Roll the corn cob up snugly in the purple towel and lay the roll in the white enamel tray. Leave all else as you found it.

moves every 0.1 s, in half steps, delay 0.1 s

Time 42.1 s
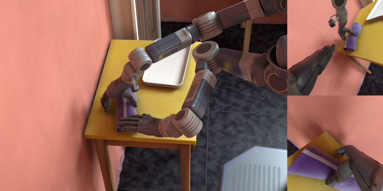C544 R462808555511599500401511498096t515492623i521604625m504606625r487606621l472604602e549750599 L488787495474597504575522438030t555397575i527357597m504346602r483355597l460377585e544743543

hold
Rt500501500
hold
hold
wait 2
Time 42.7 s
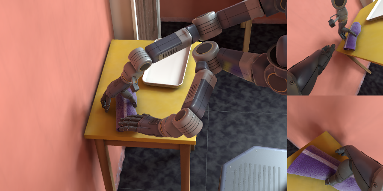C544 R462808555511599500401511498096t516492623i521604625m504606625r487606621l472604602e549750599 L488787495474597504575522438030t555397575i527357597m504346602r483355597l460377585e544743543

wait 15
Rt501500500
hold
hold
Rt500501500
hold
hold
hold
hold
hold
R506498500t499509503i500496501m500496500r500495500l500497502
R508498500t499511502i500495501m500495500r500494500
R509498502500498500500t499509501m500495500r500494500l500497502
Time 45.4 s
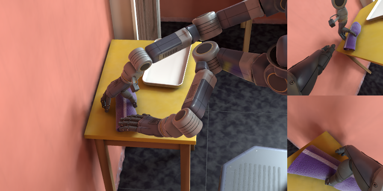C544 R463808555510599500401510498096t516493623i521603625m504605625r487605621l472604603e549750599 L488787495474597504575522438030t555397575i527357597m504346602r483355597l460377585e544743543

R509498502t500504500m500495500r500494500l501496502
R508500500500498500500t499503499m500495500r500494500
R508498500t499504500m500495500r500494500l500497502
R508498500500498500500t500504500i501509498m500495500r500494500l500497501
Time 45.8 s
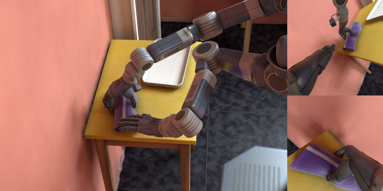C544 R464808555511599500401511497081t515501625i520595627m504598625r487597621l472599605e550751601 L488787495474597504575522438030t555397575i527357597m504346602r483355597l460377585e544743543

R509498502t500505500m500495500r500494500l500496502
R509498502500498500500m500495500r500494500l500495502
R508498500t500504500m500495500r500494500l500494502
R508498500500498500500t500504500m500495500r500495500l500496501
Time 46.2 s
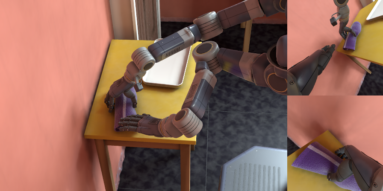C544 R465808555511599501401511496076t515506624i521602626m504592625r487589621l473593608e551752602 L488787495474597504575522438030t555397575i527357597m504346602r483355597l460377585e544743543

R508498500t500504500m500495500r500495500l500494501
R509498502500498500500t500504500m500495500r500495500l500495500
R509500502t500504500m500495500r500495500l500495500
R509498502500498500500t500504500m500495500r500495500l500496500
